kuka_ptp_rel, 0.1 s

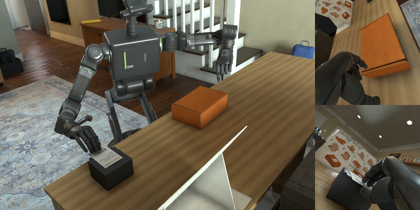R joints 45 35 -4 78 97 -32 -58, 720 -343 79, 76 33 -56, 51 22 83, 9, tips 15 35 125, 21 59 126, 4 58 126, -12 60 122, -28 61 109. L joints 92 80 -58 110 102 -77 -11, 464 340 143, -4 4 -100, -73 68 5, 48, tips 15 -3 124, 15 -90 126, 6 -43 75, -10 -40 66, -22 -39 60. Torso joints 140. Base. Camera 1626 -391 728, -83 28 -48, 34 94 -6

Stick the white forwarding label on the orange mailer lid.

R: GRIP(0.0)
R: SET_thumb({thumb_x 0.0, thumb_y 1.4, thumb_z 0.0})
R: SET_index({index_x 0.0, index_y -1.9, index_z 0.1})
R: SET_middle({middle_x 0.0, middle_y -1.7, middle_z 0.1})
R: SET_ring({ring_x 0.0, ring_y -1.5, ring_z 0.0})
R: SET_little({little_x 0.4, little_y -1.9, little_z 0.0})
L: GRIP(48.1)
